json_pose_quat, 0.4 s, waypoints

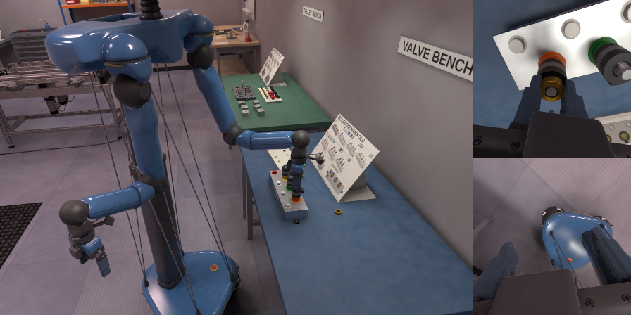R 43 -513 152, 0 0 -100, -99 12 0, 94. L 539 163 141, 0 0 -100, -7 100 0, 27. Base. Camera 761 -950 959, -35 78 -52, 92 40 -3
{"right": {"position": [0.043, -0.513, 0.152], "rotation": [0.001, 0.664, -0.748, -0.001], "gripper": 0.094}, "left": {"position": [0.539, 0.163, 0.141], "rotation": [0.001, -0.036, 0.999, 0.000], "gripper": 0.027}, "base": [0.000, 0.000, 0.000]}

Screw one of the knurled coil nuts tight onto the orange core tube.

{"left": {"position": [0.539, 0.163, 0.142], "rotation": [0.001, -0.045, 0.999, 0.000], "gripper": 0.038}}
